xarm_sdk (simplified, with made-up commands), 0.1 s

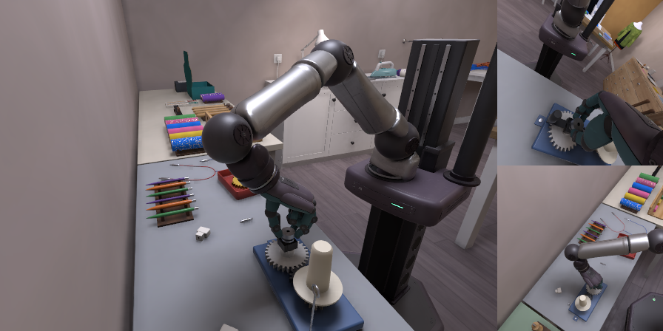R 544 56 85, 0 0 -100, -92 40 0, 18, tips 15 28 124, 25 60 126, 6 63 125, -10 43 56, -22 42 51. Camera 858 360 435, -53 -73 -43, -81 59 -1
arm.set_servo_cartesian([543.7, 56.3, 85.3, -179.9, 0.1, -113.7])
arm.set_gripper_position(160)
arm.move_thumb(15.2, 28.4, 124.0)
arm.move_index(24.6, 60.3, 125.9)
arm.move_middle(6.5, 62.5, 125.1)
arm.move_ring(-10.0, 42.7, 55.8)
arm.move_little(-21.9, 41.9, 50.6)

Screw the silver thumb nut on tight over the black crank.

arm.set_servo_cartesian([543.5, 57.0, 83.5, -180.0, 0.0, -130.2])
arm.set_gripper_position(26)
arm.move_thumb(18.2, 44.9, 119.5)
arm.move_index(22.8, 51.9, 123.2)
arm.move_middle(5.8, 55.7, 122.2)
arm.move_ring(-10.1, 42.9, 55.7)
arm.move_little(-21.5, 41.9, 50.5)
